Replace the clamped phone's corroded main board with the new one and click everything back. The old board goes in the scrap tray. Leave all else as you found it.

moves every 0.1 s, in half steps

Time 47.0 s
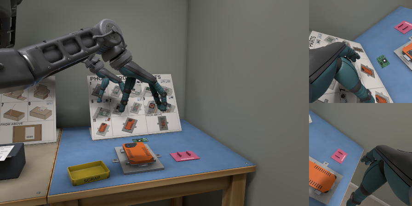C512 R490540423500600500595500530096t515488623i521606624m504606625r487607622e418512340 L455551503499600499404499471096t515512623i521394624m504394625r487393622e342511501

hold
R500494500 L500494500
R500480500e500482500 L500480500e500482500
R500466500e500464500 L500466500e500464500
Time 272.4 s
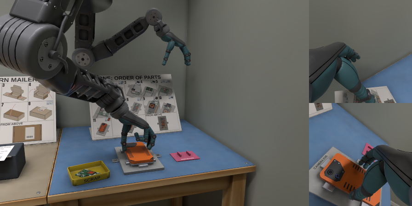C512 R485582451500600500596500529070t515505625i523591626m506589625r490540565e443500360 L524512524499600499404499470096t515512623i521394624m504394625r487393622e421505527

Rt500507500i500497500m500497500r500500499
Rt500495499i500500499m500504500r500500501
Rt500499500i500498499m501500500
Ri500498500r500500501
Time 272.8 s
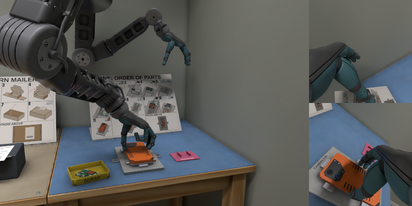C512 R485582451500600500596500529068t515505624i523589625m507589625r490540566e443500360 L524512524499600499404499470096t515512623i521394624m504394625r487393622e421505527

Rt500502500i500499500m500499500
Rt500508500i500497500m500497500r500500499
Rt500503500i500498500m500498500r500500501
Rt500509500i500494500m500494500r500500498
Rt500501500i500499500m500499500r500500501
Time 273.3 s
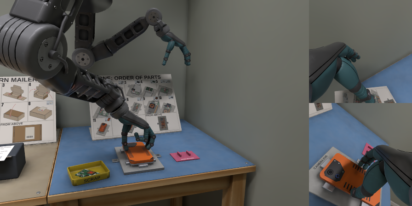C512 R485582451500600500596500529059t515511624i523586625m507586625r490540566e443500360 L524512524499600499404499470096t515512623i521394624m504394625r487393622e421505527

Rt500506500i500497500m500497500r500500499
Rt500498500r500500501
hold
hold
R500504500
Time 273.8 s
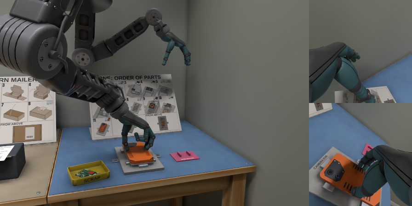C512 R485582451500600500596500529056t515512624i523583625m507583625r490540566e443500360 L524512524499600499404499470096t515512623i521394624m504394625r487393622e421505527

R502510501
R504514501
R502520501
R503526499i501501500
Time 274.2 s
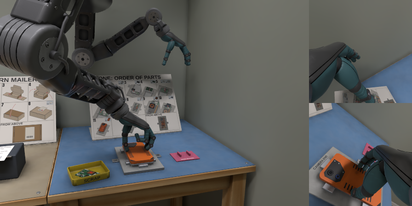C512 R485583451501600500596499529056t514510624i523581625m506581625r490540566e444500361 L524512524499600499404499471096t515512623i521394624m504394625r487393622e421505527

R503530499m500502501
R501532498499498502500i502503501
R497528497t502505500i502505502m500505502
R495516496t502507500i502506502m501506502
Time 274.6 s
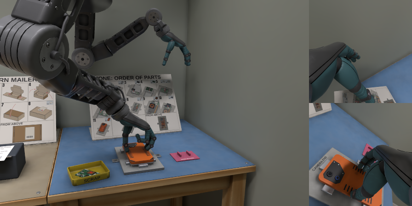C512 R486583452502600502596498529057t514507624i522578624m506578624r490540566e444500361 L524513524499600499404499471096t515512623i521394624m504394625r487393622e420505527

R493506496t502508500i503507501m501507502
R495496496t502507500i503507501m500507502
R498490499t501506500
Rt500502500i500500501
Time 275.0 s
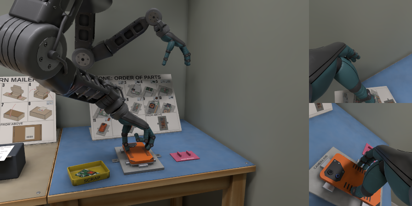C512 R485582451501600501596499529056t516514624i525586626m506586626r490540566e443500360 L524512524499600499404499470096t515512623i521394624m504394625r487393622e421506527

Rt499498500i499497499m500498499
Rt499497500i498496499m500496499
Rt499497500
R500496500
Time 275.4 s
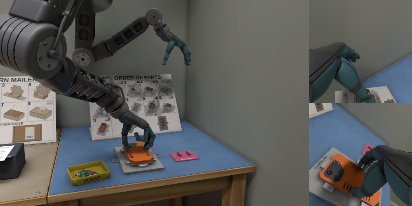C512 R485582451500600500596500529055t515512624i524582625m506583625r490540566e443500360 L524512524499600499404499470096t515512623i521394624m504394625r487393622e421505527

R500490500t500499500
R500480500t500496500i500503500m500503500
R500472500
R500462500t500494500i500506500m500506500
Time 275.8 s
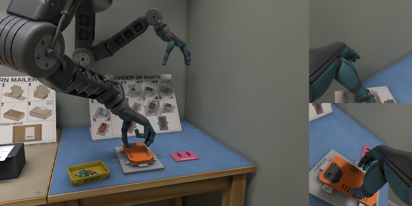C512 R485578451500600501596500529060t515509624i524584625m506585625r490540566e442499359 L524512524499600499404499470096t515512623i521394624m504394625r487393622e421505527

R498452499
R496446499t500494500i500506500m500506500e494492486
R492444498e492492485
R492444498t500493500i500506500m500506500e490490486
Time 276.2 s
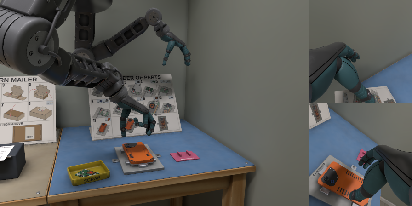C512 R484567451500600500596500529073t515503624i524591625m506591625r490540566e441497356 L524512524499600499404499471096t515512623i521394624m504394625r487393622e421506527

R489450496t500495500e487488490
R485458495t500494500i500506500m500506500e488488490
R483466495
R481472494t500494500i500506500m500506500
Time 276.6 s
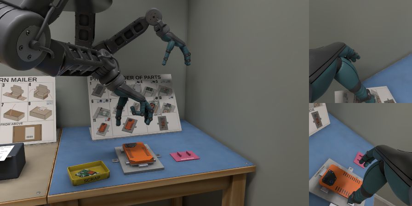C512 R481558450500600501596500529086t515496624i524597625m506597626r490540566e438495353 L524512524499600499404499471096t515512623i521394624m504394625r487393622e421506527

R477482493
R471488491t500494499i500505500m500506500
R468492490
R468494490t500496499i500504499m500504500
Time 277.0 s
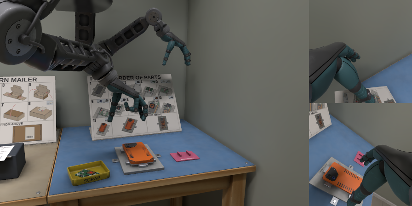C512 R476555448500600500596500529096t515490624i524604625m506604626r490540566e435492351 L524512524499600499404499471096t515512623i521394624m504394625r487393622e421506527

R473496492
R479496493m500502500
R484498497
R490498499
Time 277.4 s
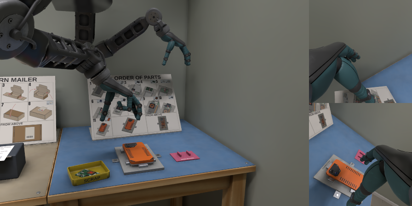C512 R471554447500600500596500529096t515488623i524606624m506606626r490540566e433490349 L524512524499600499404499470096t515512623i521394624m504394625r487393622e421506527

hold
hold
hold
hold
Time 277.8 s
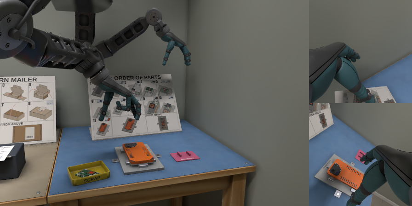C512 R471554447500600500596500529096t515488623i524606624m506606626r490540566e433489349 L524512524499600499404499470096t515512623i521394624m504394625r487393622e421506527

hold
hold
hold
hold
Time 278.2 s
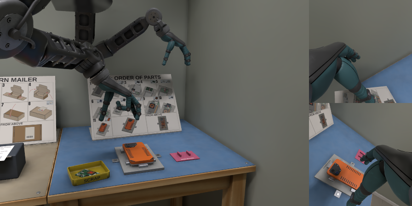C512 R471554447500600500596500529096t515488623i524606624m506606626r490540566e433489349 L524512524499600499404499470096t515512623i521394624m504394625r487393622e421506527

hold
hold
hold
hold
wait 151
done
